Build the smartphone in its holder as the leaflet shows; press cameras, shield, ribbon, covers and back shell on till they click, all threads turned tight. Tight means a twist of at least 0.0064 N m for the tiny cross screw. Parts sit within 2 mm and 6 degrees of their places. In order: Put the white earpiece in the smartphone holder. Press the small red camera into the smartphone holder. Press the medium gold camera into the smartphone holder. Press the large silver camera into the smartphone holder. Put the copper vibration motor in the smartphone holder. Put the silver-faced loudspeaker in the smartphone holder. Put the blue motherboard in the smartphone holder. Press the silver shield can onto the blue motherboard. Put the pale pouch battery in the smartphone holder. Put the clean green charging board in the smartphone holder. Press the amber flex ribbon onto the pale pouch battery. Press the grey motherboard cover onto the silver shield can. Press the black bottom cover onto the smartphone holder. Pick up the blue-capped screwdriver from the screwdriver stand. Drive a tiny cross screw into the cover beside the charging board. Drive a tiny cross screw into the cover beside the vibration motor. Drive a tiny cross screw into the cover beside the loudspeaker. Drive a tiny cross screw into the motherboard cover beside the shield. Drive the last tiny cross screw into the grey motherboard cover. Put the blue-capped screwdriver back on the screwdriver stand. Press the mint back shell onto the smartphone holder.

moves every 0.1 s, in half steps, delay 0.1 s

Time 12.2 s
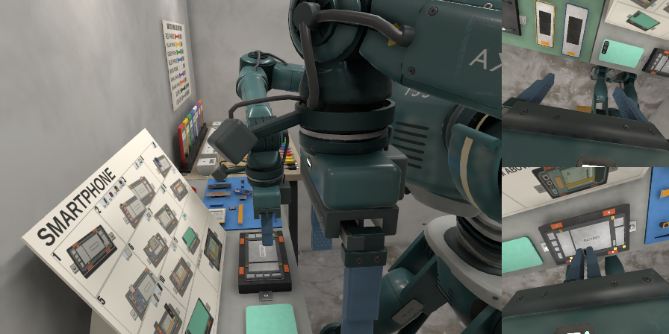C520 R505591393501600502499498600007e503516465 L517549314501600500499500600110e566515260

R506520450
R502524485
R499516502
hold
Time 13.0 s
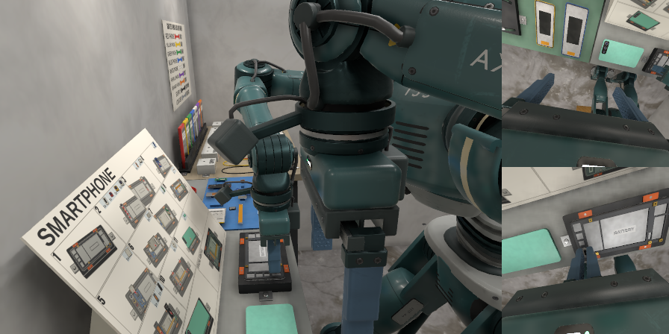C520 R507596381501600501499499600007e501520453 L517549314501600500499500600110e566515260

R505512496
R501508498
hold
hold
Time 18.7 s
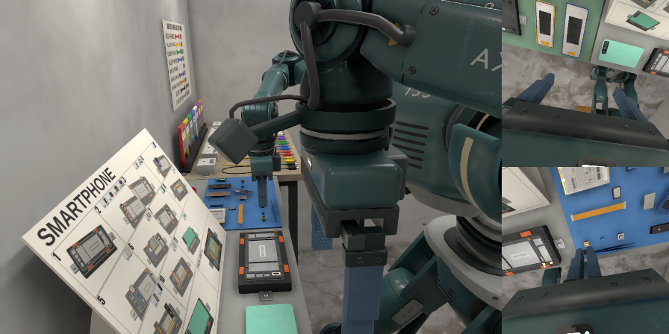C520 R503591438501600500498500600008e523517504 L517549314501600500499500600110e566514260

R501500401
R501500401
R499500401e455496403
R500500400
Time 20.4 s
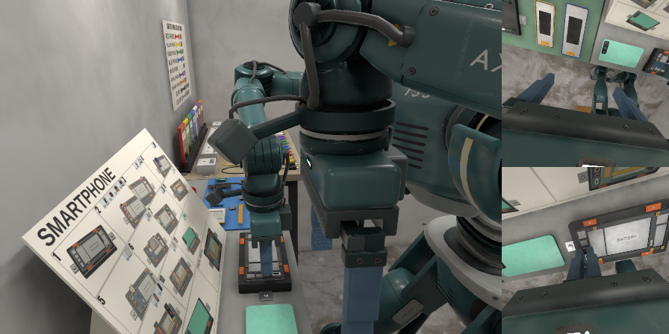C520 R503596380501600500498500600008e501520453 L517549314501600500499500600110e566515260

R499506502
R500506500
hold
R500504500
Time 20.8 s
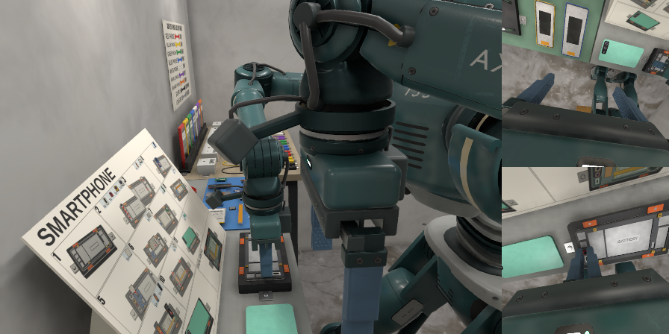C520 R503597380501600500497500600008e501521453 L517549314501600500499500600110e566515260

R500502500
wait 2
R500504500
R502508501
R502512501
R503514502
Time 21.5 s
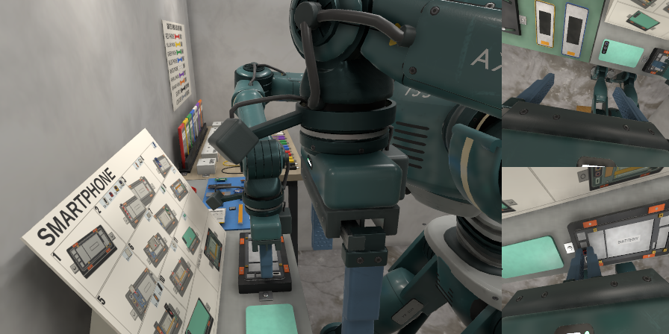C520 R503597380501600500497500600008e501522453 L517549314501600500499500600110e566515260

R503514502
R503512502
R502506501
R500502500
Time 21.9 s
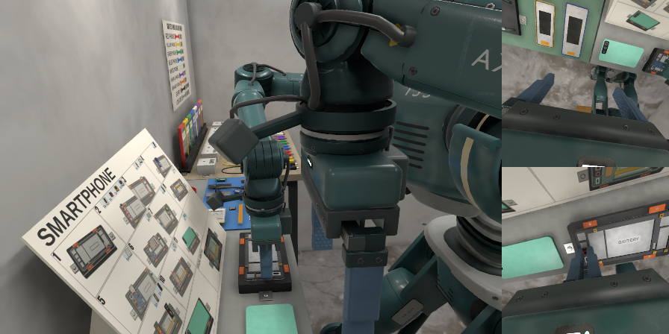C520 R503598380501600499497501600008e501522453 L517549314501600500499500600110e566515260

R500500500
R500498500
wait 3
R500500500502500501510
R500500500502500501505
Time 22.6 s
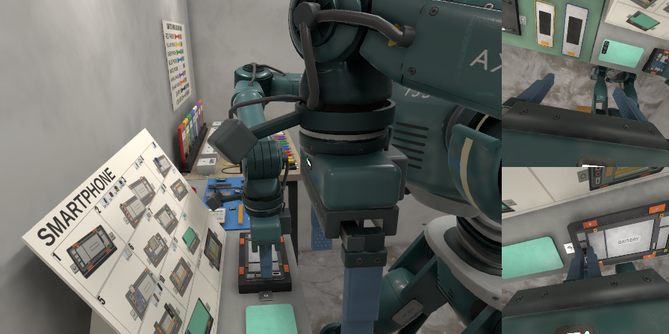C520 R503598380501600500497500600008e501522453 L517549314501600500499500600110e566515260

hold
R500500500
R500498500
R500490500
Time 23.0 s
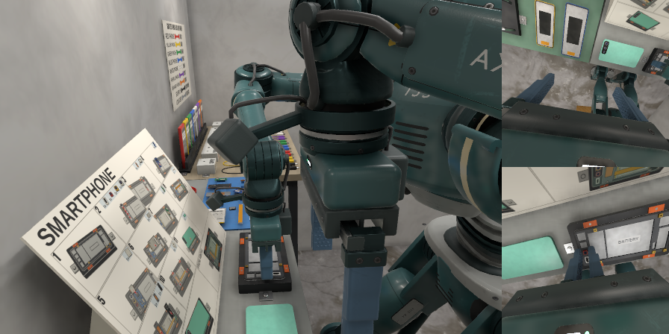C520 R503598380501600501497499600013e501522453 L517549314501600500499500600110e566515260

R501480503500500500510
R501472522
R500468547
R501480573e512474573
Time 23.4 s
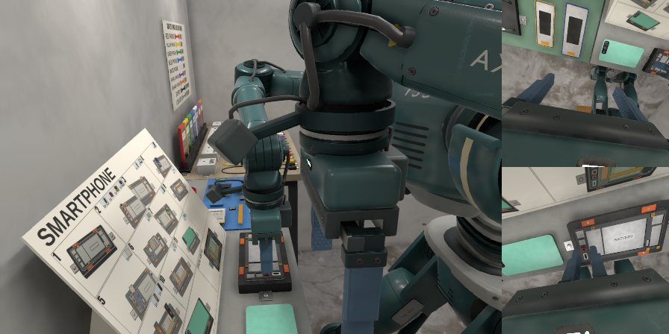C520 R503594382501600501497499600023e501519455 L517549314501600500499500600110e566515260

R501494592e518486590
R501500599500502500500e525494594
R502500602
R502500602
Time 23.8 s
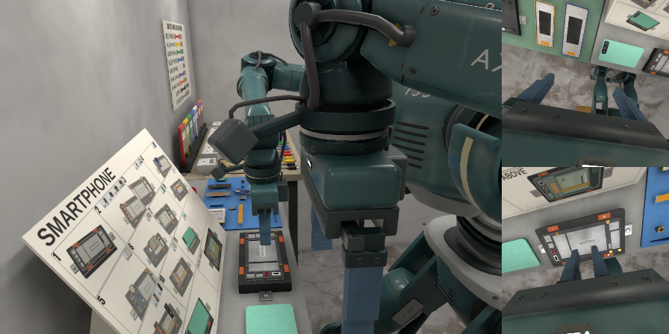C520 R503591398501600500498500600023e505516474 L517549314501600500499500600110e566515260

R500500600
R500500600
R501502596
R501510584e556508566
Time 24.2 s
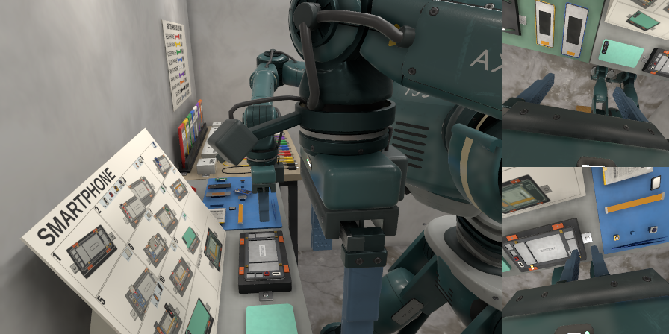C520 R503591424500600500498500600023e516517496 L517549314501600500499500600110e566515260

R502518567e546506548
R501522538
R500522512
R500516500
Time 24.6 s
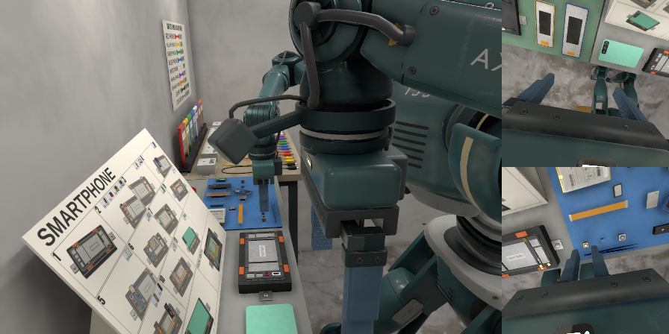C520 R504594438500600500498500600023e526518507 L517549314501600500499500600110e566515260

hold
R498500499
hold
R500500500
R498510499
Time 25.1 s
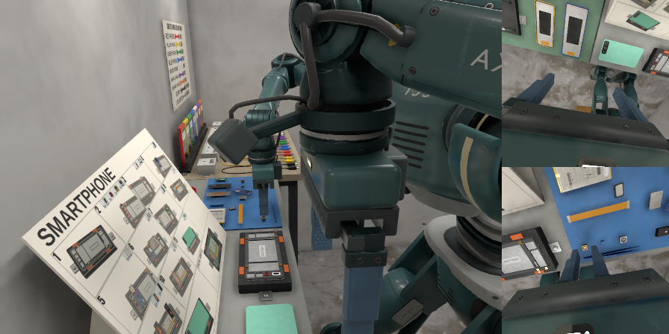C520 R504596438501600501498499600023e526519507 L517549314501600500499500600110e566515260

R498520499
R498520499499500497500
R498512499
R500506500
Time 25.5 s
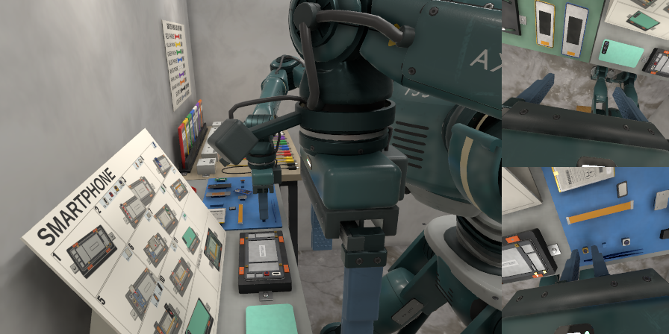C520 R503599438501600500498500600023e525521506 L517549314501600500499500600110e566515260

hold
hold
R500500500499500502477
hold
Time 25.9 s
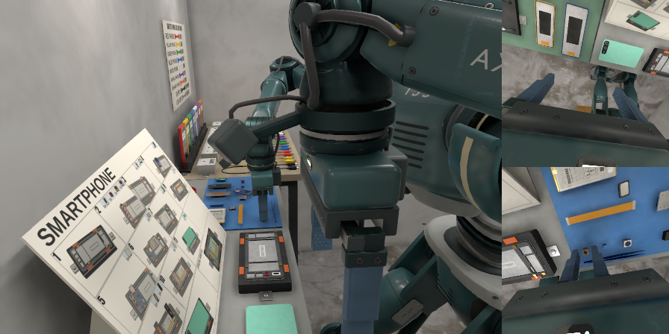C520 R503600438502600500498500600023e525521506 L517549314501600500499500600110e566515260

hold
hold
hold
hold
R500488500
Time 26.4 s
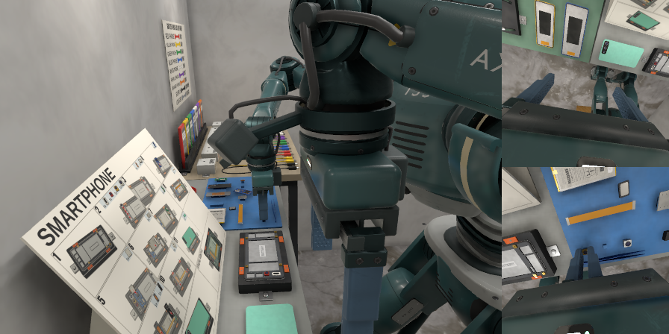C520 R503600438501600500498500600010e525521506 L517549314501600500499500600110e566515260

R499476497501500498500
R498460485
R498454468
R496468437
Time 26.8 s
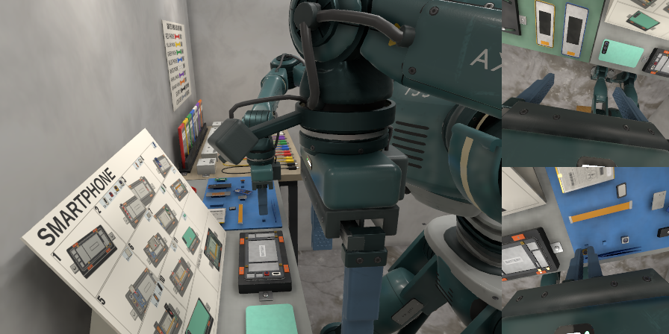C520 R503595437502600500498500600010e524519506 L517549314501600500499500600110e566515260

R493488410e438484421
R493500398e436486408
R493500395
R493500398
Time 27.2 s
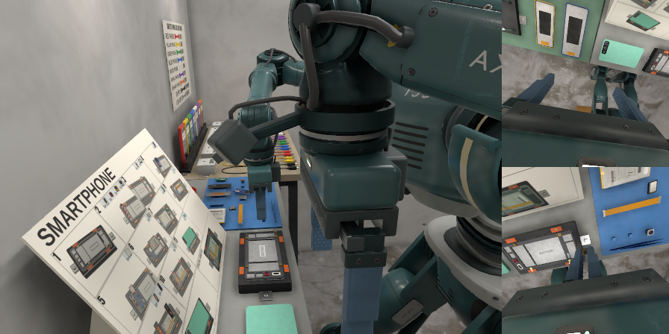C520 R502591419502600501498499600010e513515490 L517549314501600500499500600110e566515260

R493500398
R493500398
R493502398
R492508412499502502500
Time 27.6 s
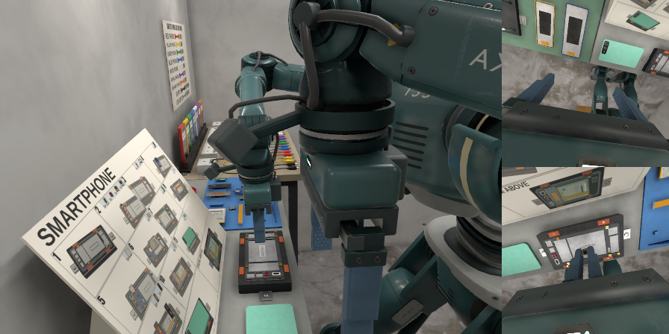C520 R501591396502600501498499600010e503517468 L517549314501600500499500600110e566515260

R495516427
R497520458
R497522489
R499516502
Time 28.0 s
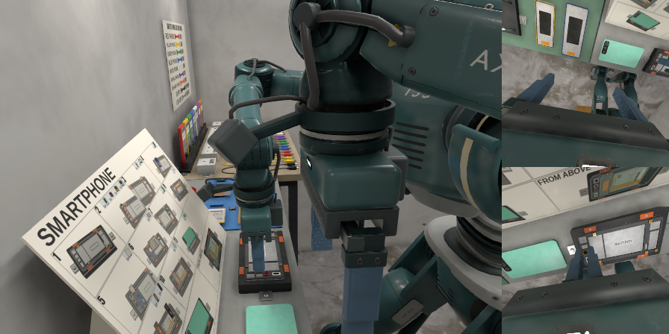C520 R500594380502600501499499600010e501520453 L517549314501600500499500600110e566515260

hold
hold
hold
R499502502500498500500
R499504502
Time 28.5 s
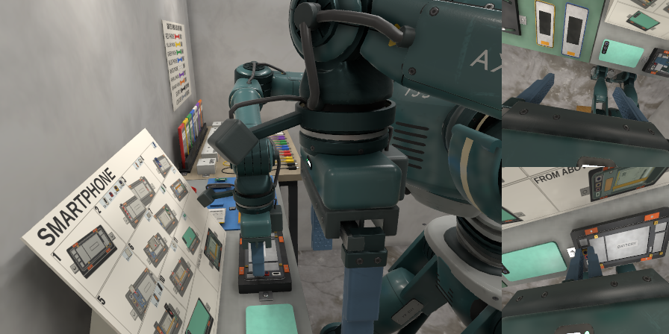C520 R500596380501600500499500600010e501521453 L517549314501600500499500600110e566515260

R500504500
R500504500
R500504500
R500504500
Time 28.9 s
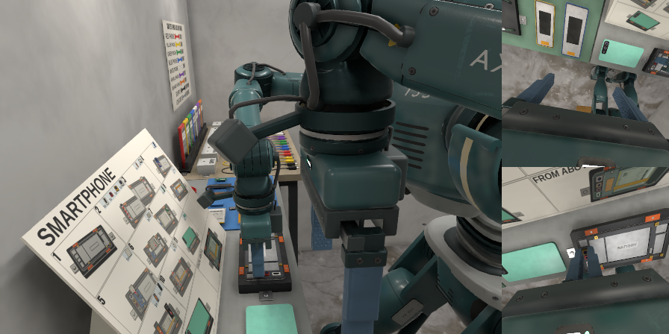C520 R500597380501600500498500600010e501521453 L517549314501600500499500600110e566515260

hold
hold
R500504500
R502506501
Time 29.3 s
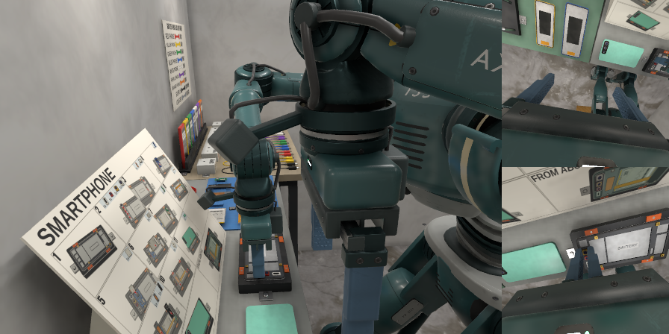C520 R500597380502600500498500600010e501522453 L517549314501600500499500600110e566515260

R501510503
R501512503
hold
R501510503
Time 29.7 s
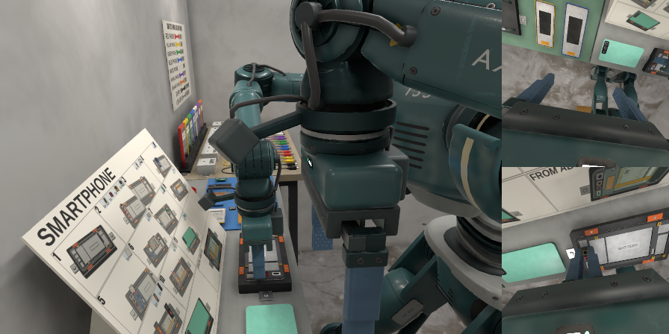C520 R500598380501600500498500600010e501522453 L517549314501600500499500600110e566515260

R499506502
R499500502
R497498501
hold
hold
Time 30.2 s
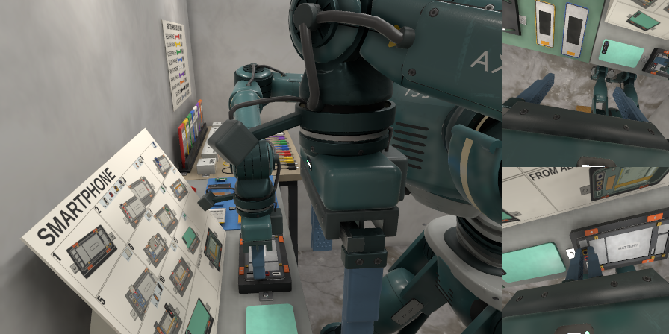C520 R500598380502600500498500600010e501522453 L517549314501600500499500600110e566515260

R497498501501500503500
R497500501501500503510
R497500501501500503505
hold
hold
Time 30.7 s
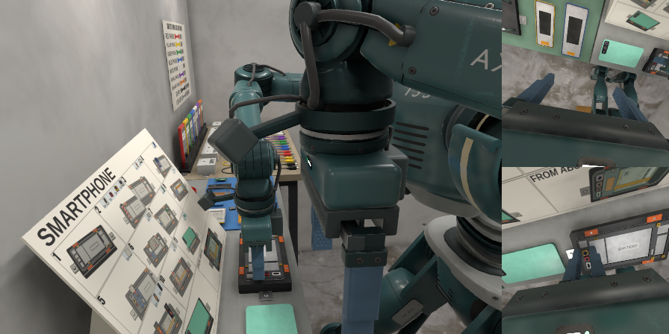C520 R499598380500600500498500600020e501522453 L517549314501600500499500600110e566515260

R503498499
R503488499e502484501
R500476504500500500510
R501470529
